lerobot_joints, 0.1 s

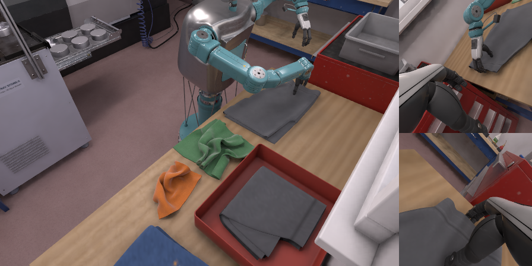R joints 86 1 -84 71 85 -55 -22, 502 138 17, 0 0 -100, 6 100 0, 77, tips 15 0 125, 21 93 126, 4 92 125. L joints 108 102 -77 138 99 -66 7, 372 333 182, 0 0 -100, -86 52 0, 83, tips 15 3 125, 21 -96 126, 4 -96 125. Torso joints 210. Base. Camera 748 -1087 867, -41 54 -74, 79 61 0
{"right_j1.pos": 85.6, "right_j2.pos": 1.1, "right_j3.pos": -84.2, "right_j4.pos": 71.1, "right_j5.pos": 84.9, "right_j6.pos": -54.6, "right_j7.pos": -21.7, "right_grip.pos": 81, "right_thumb_x.pos": 14.6, "right_thumb_y.pos": 0.4, "right_thumb_z.pos": 124.9, "right_index_x.pos": 21.2, "right_index_y.pos": 93.1, "right_index_z.pos": 125.9, "right_middle_x.pos": 3.7, "right_middle_y.pos": 92.3, "right_middle_z.pos": 125.1, "left_j1.pos": 108.0, "left_j2.pos": 102.3, "left_j3.pos": -77.5, "left_j4.pos": 138.4, "left_j5.pos": 98.8, "left_j6.pos": -66.1, "left_j7.pos": 6.7, "left_grip.pos": 87, "left_thumb_x.pos": 15.1, "left_thumb_y.pos": 2.8, "left_thumb_z.pos": 124.7, "left_index_x.pos": 21.1, "left_index_y.pos": -95.6, "left_index_z.pos": 125.5, "left_middle_x.pos": 3.9, "left_middle_y.pos": -95.5, "left_middle_z.pos": 125.4, "t1.pos": 210.4, "forward.pos": 0.0, "left.pos": 0.0, "turn_left.pos": 0.0}

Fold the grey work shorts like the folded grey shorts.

{"right_j1.pos": 85.0, "right_j2.pos": 2.2, "right_j3.pos": -84.1, "right_j4.pos": 72.0, "right_j5.pos": 84.8, "right_j6.pos": -54.2, "right_j7.pos": -22.0, "right_grip.pos": 75, "right_thumb_x.pos": 15.2, "right_thumb_y.pos": 3.0, "right_thumb_z.pos": 124.8, "right_index_x.pos": 21.2, "right_index_y.pos": 89.9, "right_index_z.pos": 125.8, "right_middle_x.pos": 3.7, "right_middle_y.pos": 87.4, "right_middle_z.pos": 125.7, "left_j1.pos": 108.0, "left_j2.pos": 102.2, "left_j3.pos": -77.4, "left_j4.pos": 138.4, "left_j5.pos": 98.8, "left_j6.pos": -66.1, "left_j7.pos": 6.7, "left_grip.pos": 86, "left_thumb_x.pos": 15.1, "left_thumb_y.pos": 2.8, "left_thumb_z.pos": 124.7, "left_index_x.pos": 21.1, "left_index_y.pos": -95.7, "left_index_z.pos": 125.5, "left_middle_x.pos": 4.0, "left_middle_y.pos": -95.7, "left_middle_z.pos": 125.4, "t1.pos": 210.2, "forward.pos": -0.1, "left.pos": 0.1, "turn_left.pos": 0.0}
